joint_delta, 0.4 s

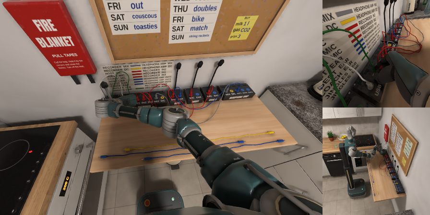R joints 60 -10 -82 61 3 -103 163, 643 119 997, 72 9 -68, 13 -99 1, 0, tips 17 38 124, 16 58 126, 7 45 63, -10 44 56, -22 42 51. Torso joints 813. Base. Head -7 52. Camera 129 -10 1528, 62 -7 -78, -12 -99 0

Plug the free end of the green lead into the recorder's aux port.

R486489495468493524507500t503529486i506469484m500500500r500499500l500500500 B500500500
